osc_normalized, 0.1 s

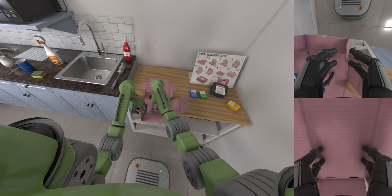R 574 24 817, 0 0 -100, -100 -7 0, 100, tips 19 -58 147, 18 58 147, -18 58 147, -18 -59 147. L 461 118 895, 2 -28 -96, -6 96 -28, 30, tips 19 23 147, 18 -23 147, -18 -23 146, -18 23 147. Base. Camera 104 14 1540, 60 10 -80, 17 -99 0

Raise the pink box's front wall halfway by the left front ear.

[0.000, 0.000, 0.000, 0.000, 0.000, 0.000, -0.66, 0.000, 0.000, 0.000, 0.000, 0.000, 0.000, 0.000, 0.000, 0.000, 0.000, 0.000, 0.000, 0.004, -0.001, -0.004, 0.000, 0.000, 0.000, 0.52, 0.000, 0.000, 0.000, 0.000, 0.000, 0.000, 0.000, 0.000, 0.000, 0.000, 0.000, 0.000, 0.000, 0.000, 0.000]
